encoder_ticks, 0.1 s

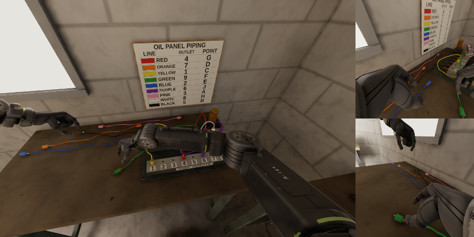R joints 69 1 -89 82 65 -40 54, 431 243 81, -37 41 -83, 75 66 -1, 17, tips 13 19 105, 13 60 105, 5 37 62, -8 34 56, -18 33 50. L joints 65 83 -65 83 126 -63 -10, 489 423 190, -17 -55 -82, -98 20 6, 17, tips 12 -19 105, 12 -60 105, 5 -37 62, -8 -34 55, -18 -32 50. Torso joints 743. Base. Head 0 42. Camera 137 4 570, 74 0 -67, 0 -100 0
2835,2061,1037,2984,2792,1593,2658,17,13,19,105,13,60,105,5,37,62,-8,34,56,-18,33,50,2786,2994,1312,2991,3485,1327,1940,17,12,-19,105,12,-60,105,5,-37,62,-8,-34,55,-18,-32,50,743,0,0,2048,2049,2526

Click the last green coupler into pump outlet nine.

2809,2048,1017,2951,2783,1631,2638,18,12,18,105,13,60,105,5,37,62,-8,34,55,-18,33,50,2760,3004,1302,2946,3530,1339,1920,16,12,-19,105,12,-60,105,5,-37,63,-8,-34,55,-18,-33,50,743,0,0,2048,2048,2526
